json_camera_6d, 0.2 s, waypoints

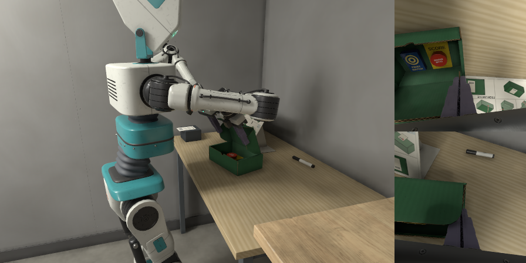R 224 46 1206, 47 73 49, 46 27 -85, 2. L 117 -7 1384, 47 72 51, -53 -23 82, 2. Base. Camera 1342, -2 -96 -29
{"right": {"position": [0.224, 0.046, 1.206], "rotation": [0.751, -0.626, 0.210, 0.461, 0.269, -0.846], "gripper": 0.002}, "left": {"position": [0.117, -0.007, 1.384], "rotation": [-0.704, 0.652, -0.280, -0.533, -0.225, 0.815], "gripper": 0.002}, "base": [0.000, 0.000, 0.000]}

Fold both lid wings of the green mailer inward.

{"right": {"position": [0.214, 0.065, 1.205], "rotation": [0.664, -0.738, 0.121, 0.456, 0.271, -0.848], "gripper": 0.000}, "left": {"position": [0.106, 0.012, 1.384], "rotation": [-0.615, 0.762, -0.203, -0.538, -0.218, 0.814], "gripper": 0.000}, "base": [0.000, 0.000, 0.001]}
